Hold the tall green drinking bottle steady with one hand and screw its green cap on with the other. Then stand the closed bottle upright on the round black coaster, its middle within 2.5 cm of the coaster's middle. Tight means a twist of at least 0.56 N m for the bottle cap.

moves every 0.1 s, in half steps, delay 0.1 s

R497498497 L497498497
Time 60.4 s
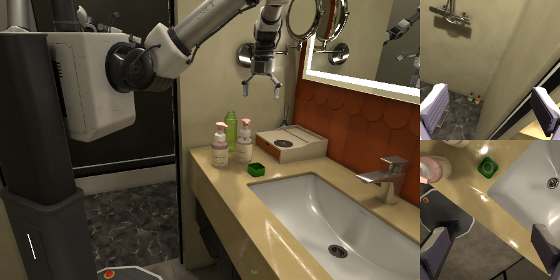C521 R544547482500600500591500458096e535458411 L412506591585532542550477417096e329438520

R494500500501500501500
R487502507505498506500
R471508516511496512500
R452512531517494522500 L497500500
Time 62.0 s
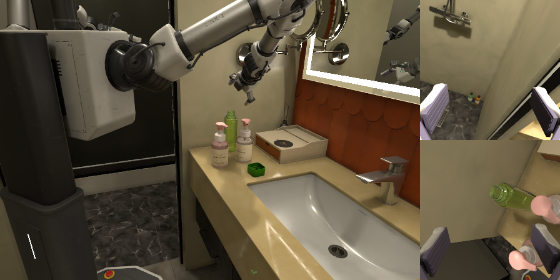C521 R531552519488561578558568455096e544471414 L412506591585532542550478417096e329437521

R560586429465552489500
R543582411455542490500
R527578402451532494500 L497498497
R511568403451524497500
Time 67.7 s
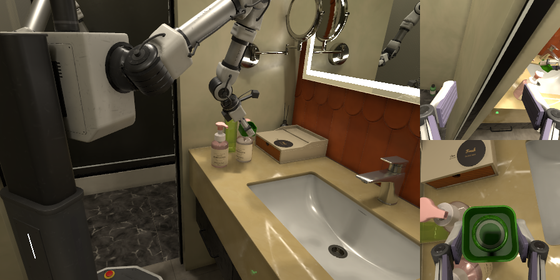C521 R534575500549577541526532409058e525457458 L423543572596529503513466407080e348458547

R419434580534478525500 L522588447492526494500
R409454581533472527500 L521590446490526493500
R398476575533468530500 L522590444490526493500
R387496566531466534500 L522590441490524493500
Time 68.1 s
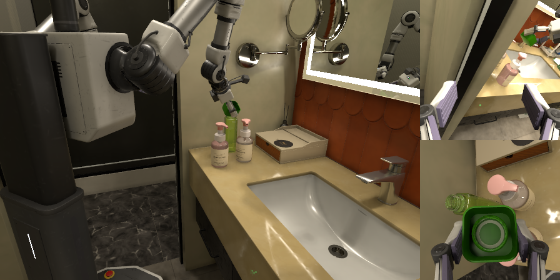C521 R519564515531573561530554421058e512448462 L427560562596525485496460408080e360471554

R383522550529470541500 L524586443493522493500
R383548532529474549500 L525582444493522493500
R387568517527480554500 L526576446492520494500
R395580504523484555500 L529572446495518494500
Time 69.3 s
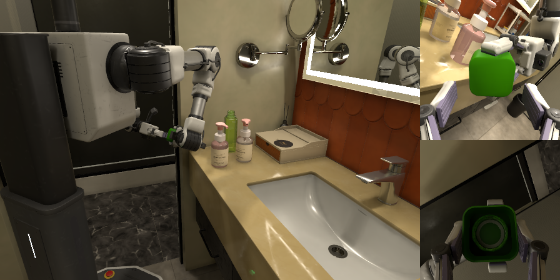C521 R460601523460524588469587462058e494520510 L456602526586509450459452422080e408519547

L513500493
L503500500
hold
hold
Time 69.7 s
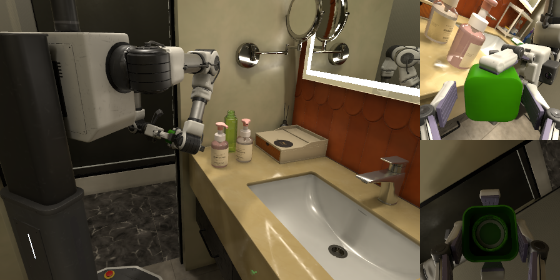C521 R460602523459524588469587462058e494520510 L460602524586509450460452422080e409519545

hold
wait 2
L496496498
hold
hold
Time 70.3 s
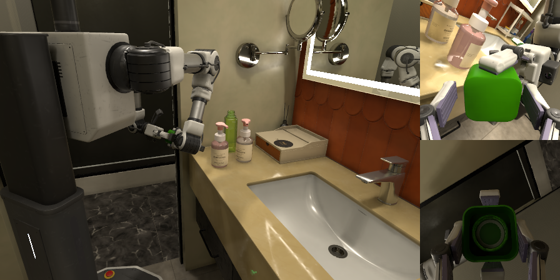C521 R460602523459524588469587462058e494520510 L459602524586509451460452422080e409519545

hold
L499498499500500500460
L499498499500500500460
L499498499500500500460
L499500499500500500460
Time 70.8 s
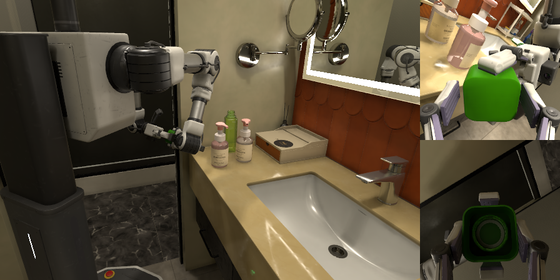C521 R460602523459524588469587462058e494520510 L459602524587509451460452422065e409518545

L499500499500500500490
L499500499500500500490
L499500499500500500490
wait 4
R499498499501500499524
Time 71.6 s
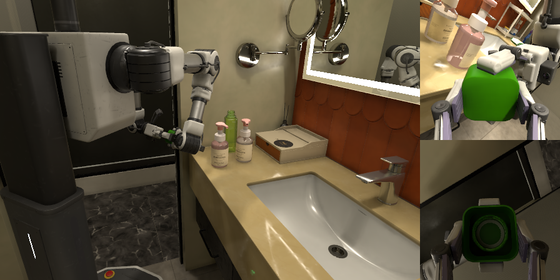C521 R460602523460524588469587462058e494520510 L459602524586509450460452422057e409518545

hold
R497498497
hold
R503496492
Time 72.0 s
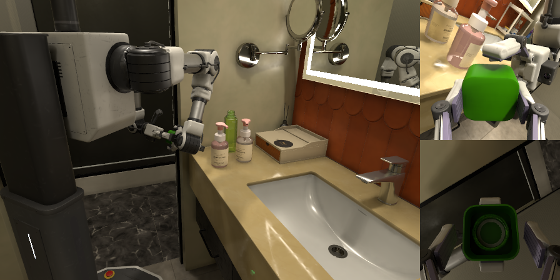C521 R460602523460524588469587462082e494520510 L459602524586509450460452422057e409519545

R511494479 L497496497
R520490460500498494500 L494496497499498501500
R532484440499496484500 L492500500495498507500
R538488449500492467500 L487506504489494518500
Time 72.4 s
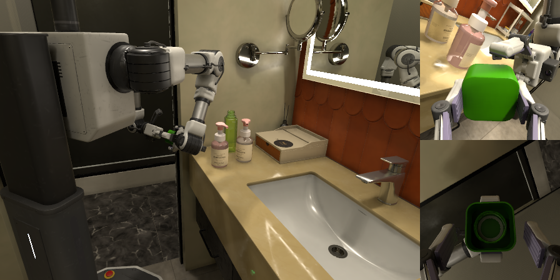C521 R463600517460525588473588462082e506520505 L458602524587510451461451422057e409518546

R532500484502484446500 L481512509482490530500
R526508517501478431500 L475516515477488537500
R521512535499476428500 L472516517477486540500
R518514540496474428500 L471516516477484540500
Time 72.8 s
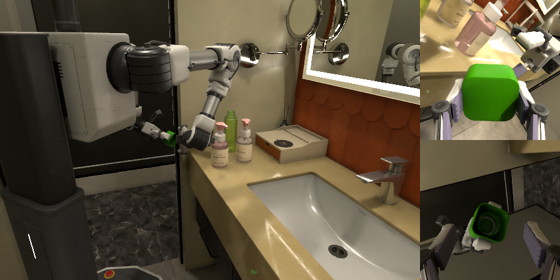C521 R471601516463540584515591463082e510508502 L455605527587523455480433428057e407513547

R521514543496474428500 L471516516478482542500
R525514545493474428500 L470518514480480543500
R526514546492476429500 L470516514481480542500
R528514548490476427500 L470518514480478543500
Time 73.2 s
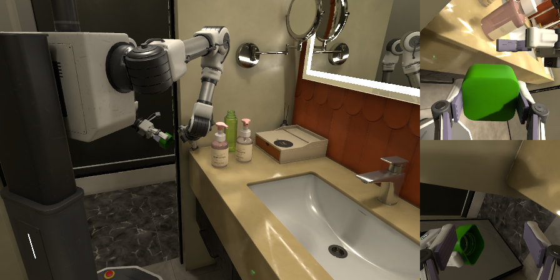C521 R476604525474560576566568469082e497496506 L448609530582542462513421440057e405507548

R531512548489478429500 L468518516481476545500
R543510550486484426500 L464520517481472547500
R556510549483494426500 L460522518482468552500
R569508545486514434500 L457522521484466553500
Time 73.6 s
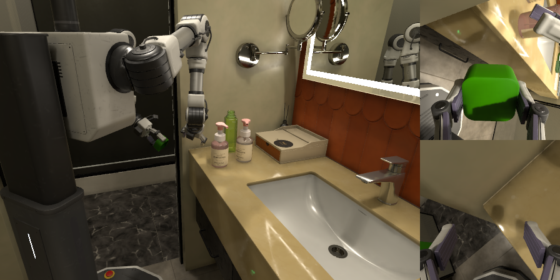C521 R483607535495573569593528477082e483490509 L442613534573560468544422456057e405502547

R583502537492540447500 L455522519486464553500
R589498526503560462500 L461518517488466549500
R583494513515570478500 L468514513493470539500
R573492506525570485500 L476512509496476531500
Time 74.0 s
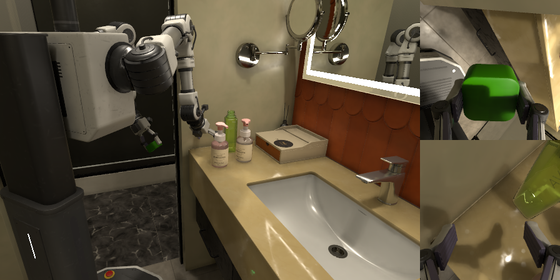C521 R502608544543569558585489449082e469493512 L432618539552583477581444483057e407494544

R562490503529566490500 L480508505498480524500
R547492498526554493500 L483506505499486517500
R528492498519534494500 L489504502498492510500
R514496498512518495500 L494502500500496506500
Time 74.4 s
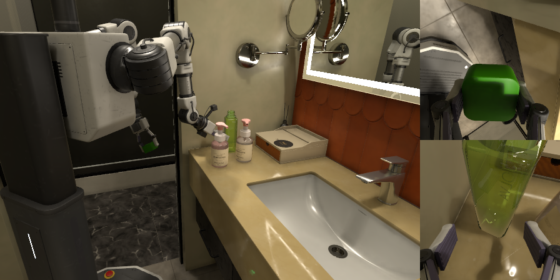C521 R514607545567558547559497419082e468497513 L428620541542589482590457495057e409493542

R506496497506508497500 L497500497500498503500
R502498496
hold
hold
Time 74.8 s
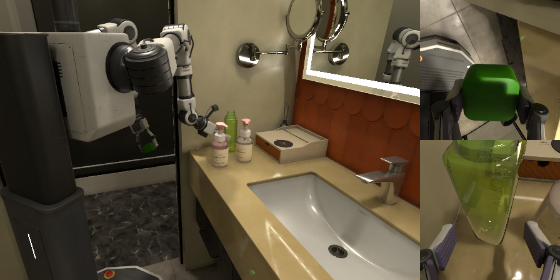C521 R516606545572554544552500415082e468499514 L428620541539590482591460498057e409493542

hold
hold
hold
L499498496
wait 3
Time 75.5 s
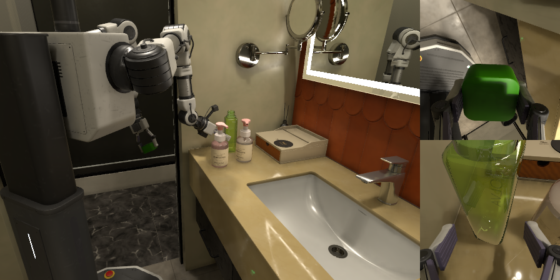C521 R516606545572554544552500415082e468499514 L428620540540590482591459498057e409493541

R510506505
R521514511
R532522517
R539526521
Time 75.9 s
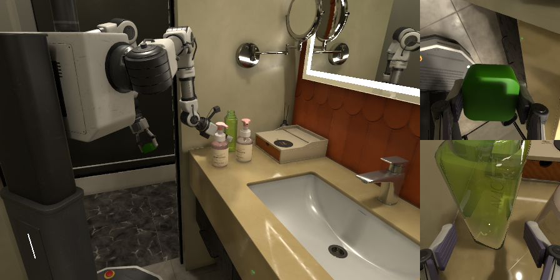C521 R519609547572554544552500415082e471501514 L428620541540590482591459498057e409493541

R536524518
R528518515
R517510509
R510504505
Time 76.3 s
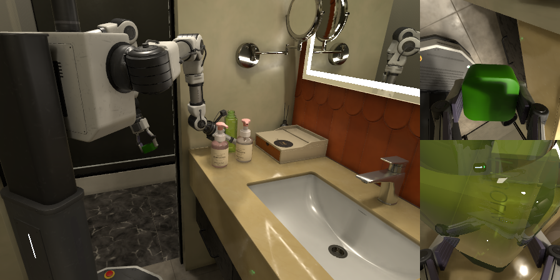C521 R526614552572554543552500415082e481507513 L428620541539590482591459498057e409493541

hold
hold
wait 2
R499498499500500500460
R499498499500500500460
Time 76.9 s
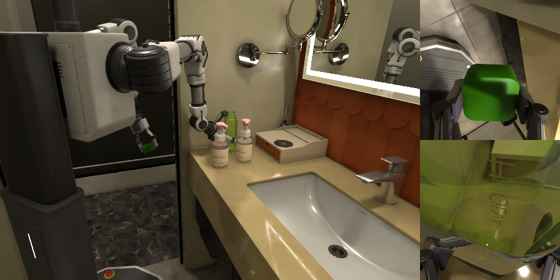C521 R527614552572554544552500415082e481507513 L428620540540590482591459498057e409493541

R499498499500500500460
R499498499500500500460
R499498499500500500490
R499490499500500500490 L497498497
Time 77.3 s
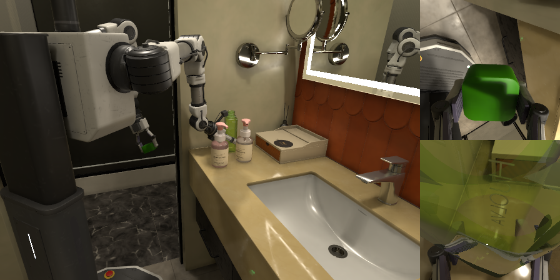C521 R527614552572554543552500415062e481507513 L428620540540590482591459498057e409493541

R497478497500500500490 L494496497
R490450495500498497500 L489490500
R476428492499492496500 L486486502
R438436483495472494500 L486486505
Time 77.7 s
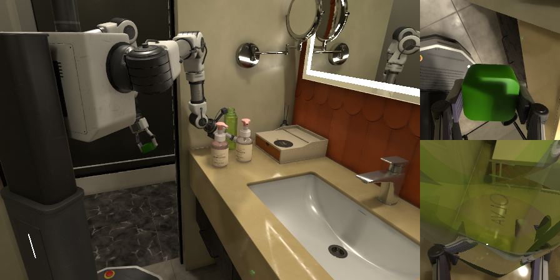C521 R526609552572554544553499415062e479503513 L427619541539590482591459498057e408492542

R405460476491450490500 L486488505503500500500
R394480470491436490500 L486488505
R398492466490428493500 L489490502
R400500462490426495500 L491492502
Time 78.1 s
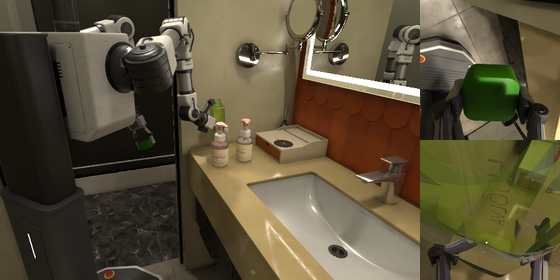C521 R506599546554553565580490441062e466492512 L424617542540590483591459497057e405489543

R399506455487426498500 L493492504
R393514452486426497500 L493490504
R390524452485426495500 L491490502
R393544454483426496500 L490492501
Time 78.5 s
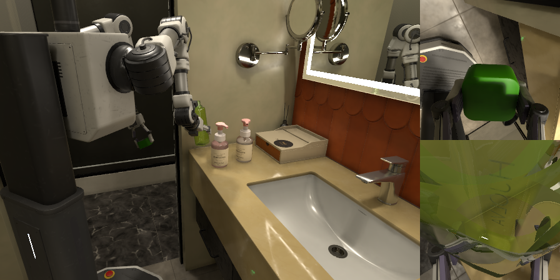C521 R484601537518559579598482491062e466494513 L422615543540590483591459497057e403487545

R400562459482430498500 L490492501
R414584468480440496500 L494494503
R430600477482450495500 L496496501501500501500
R447610489483460494500
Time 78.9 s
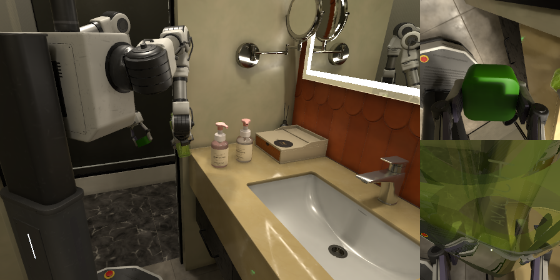C521 R465616530485569571590480538062e468506515 L421614544539590483591460497057e401486545

R458616495485468495500 L500500497
R463616501487476495500 L504504496
R464618506487480495500 L509510495501502501500
R464616511489484497500 L514516492
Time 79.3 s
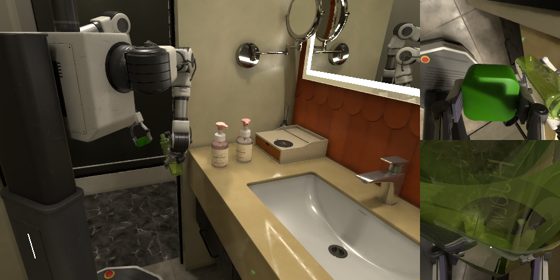C521 R456642530474576559579482559062e471526515 L421614544539591484592460497057e403487545

R464612514492486497500 L520522490
R464594514494488497500 L523524487501502501500
R467572511494492497500 L522524488
R477546508497496497500 L516516491
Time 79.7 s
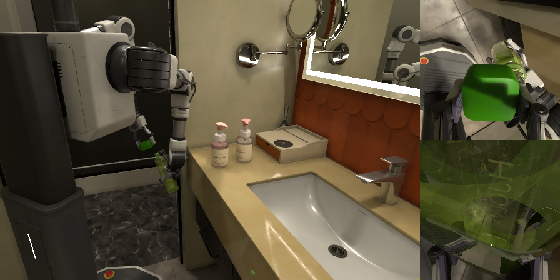C521 R448664534470580551572484567062e469544511 L426620542537591484592462495057e408492542

R487522504499498499500 L507508493500500500500
hold
hold
hold
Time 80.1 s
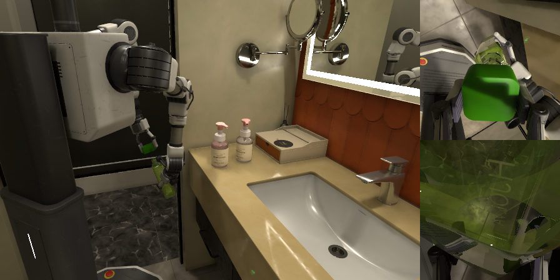C521 R445669535470581550571484569062e468547511 L427621542537592484592462495057e410493541

L507510496
L516524494499500501500
L519534491
L517538489
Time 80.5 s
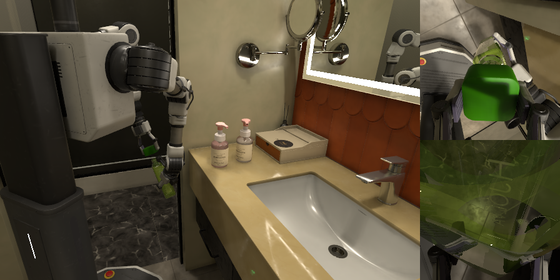C521 R445669535470581550571484569062e468547511 L430626541536592483593463495057e412498541

L513532491
L510524493
L506516495
L504512496500498500500
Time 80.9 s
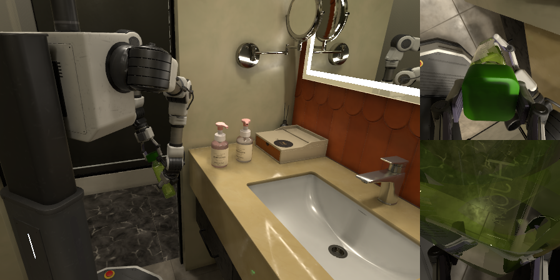C521 R445669535470581550571484569062e468547511 L433632540536592483593463495057e413503541

L502508496496488501500
L502506496490478504500
L500502497488472505500
L500500497488470505500
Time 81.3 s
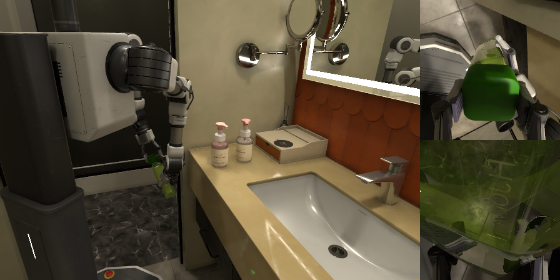C521 R445669535470581550571484569062e468547511 L433634539536591482593465511057e414506541

L499498496488470505500
L502498496488472505500
L501498499490472507500
L500500500490470507500
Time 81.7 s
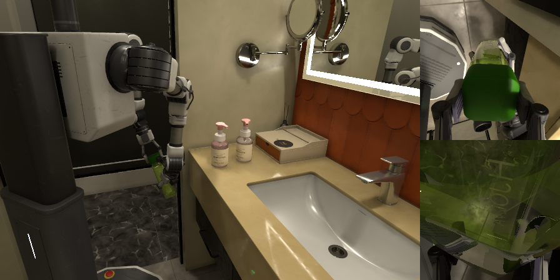C521 R445669535470581550571484569062e469547511 L434634539536592483590471534057e414506540

L499500501488470505500
L497500500488470505500
L496500498488472505500
L496500496488472505500
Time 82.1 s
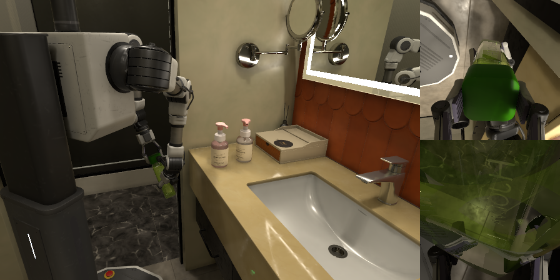C521 R445669535470581550571485569062e468547511 L433634540536592483581478555057e413506541

L500502494488470505500
L503504494490472507500
L502502496493484504500
hold
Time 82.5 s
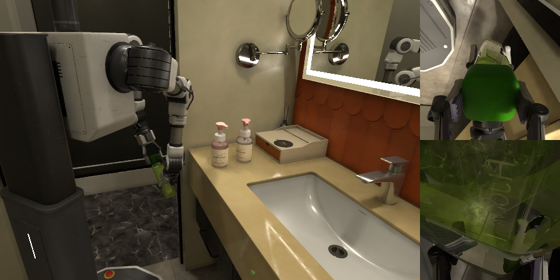C521 R445669535470581550571484569062e468547511 L434635539536592482570486570057e414507541

hold
L502506496
L506512495
L504510496
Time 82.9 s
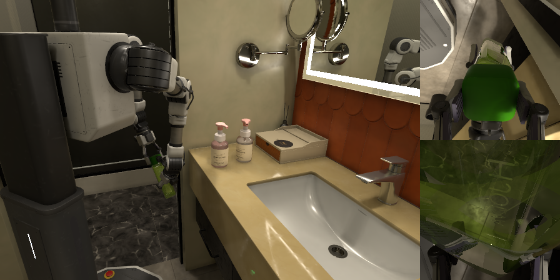C521 R445669535470581550571485569062e469547510 L434636539536591482570486570057e414508541

L502504496504506499500
L500502497512528495500
L500502497520552490500
L500504497532578484500
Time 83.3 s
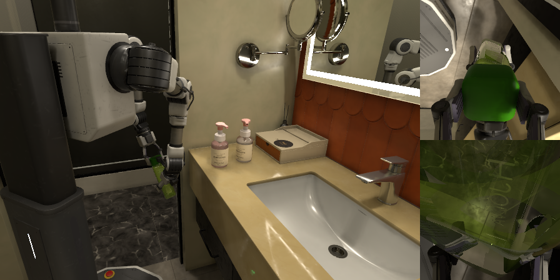C521 R446670535470581550571485568062e469547510 L434636539536592482578481559057e414508541

L500504497539598480500
L502504496543606479500
L502502496543606479500
L502502496545608478500
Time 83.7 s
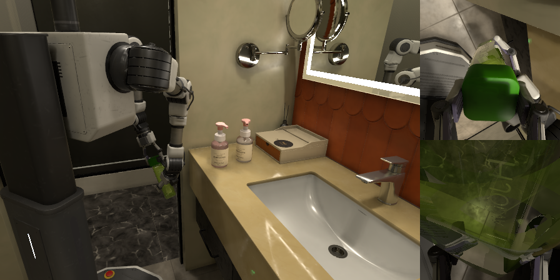C521 R446670535470581550571485568062e469547510 L434637539536592483589460477057e414508541

L502504496545610478500
L500504497543608479500
L501504499543608479500
L503502497543608479500
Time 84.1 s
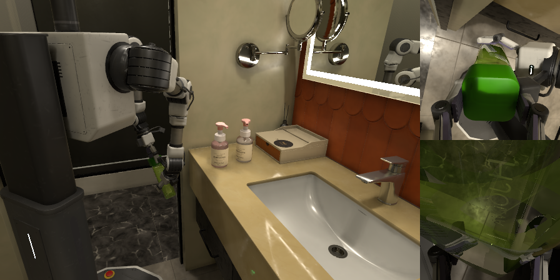C521 R446670535470581550571485568062e469547510 L434637539537591483544466417057e414509541

L502502496543608479500
L502502496545610478500
L502504496543610476500
L502504496542608478500
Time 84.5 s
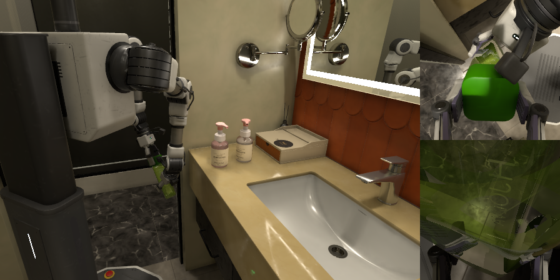C521 R446669535470581550571485568062e469547510 L435637539537591482456500410057e414509541

L502502496543608479500
L502502496543608479500
L502504496543608479500
L502504496543610479500
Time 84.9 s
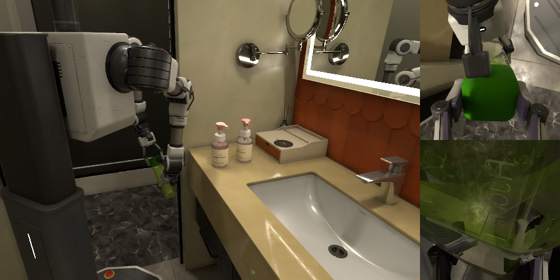C521 R446669535469581550571485568062e469547510 L435637539537591482409531473057e414509541

L502504496543608479500
L500504494543608479500
L500504494542606478500
L500502494538590482500
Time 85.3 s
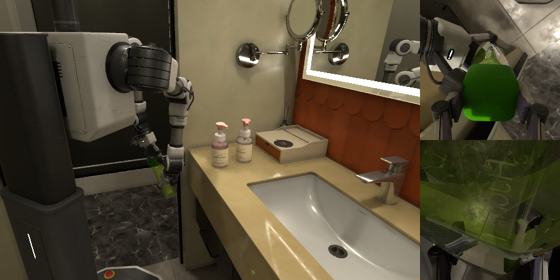C521 R446670535470581550571484568062e469547510 L435637539536591482426540554057e414509541

L500502497529570487500
L502504496514540492500
L500504497506516497500
hold
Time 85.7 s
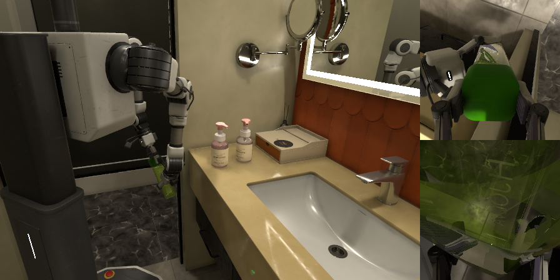C521 R446670535470581550571485568062e469547510 L435637539536591482451535580057e414509541

hold
L500502494500500500525
hold
hold
